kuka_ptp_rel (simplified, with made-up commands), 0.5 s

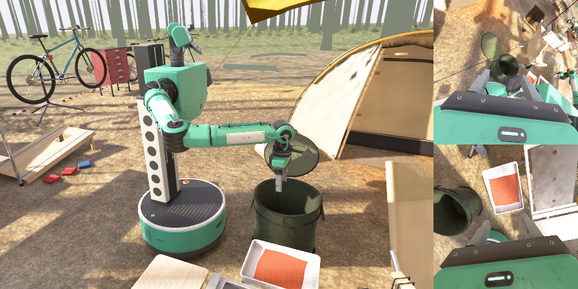R joints 77 47 -75 74 79 -90 27, 703 -393 784, 4 0 -100, -4 -100 0, 70. L joints 103 143 5 130 158 -109 58, 11 348 1184, 78 6 -62, 36 -86 37, 70. Torso joints 480. Camera 846 -1299 1341, -37 84 -40, 92 40 -3

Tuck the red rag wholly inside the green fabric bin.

R: PTP_REL {A1 -0.39, A2 -0.04, A3 0.22, A4 -0.09, A5 -0.23, A6 0.16, A7 -0.10}
L: PTP_REL {A1 0.44, A2 -0.06, A3 -0.09, A4 0.35, A5 0.14, A6 -0.06, A7 0.14}
SET_torso({t1 -36.2})
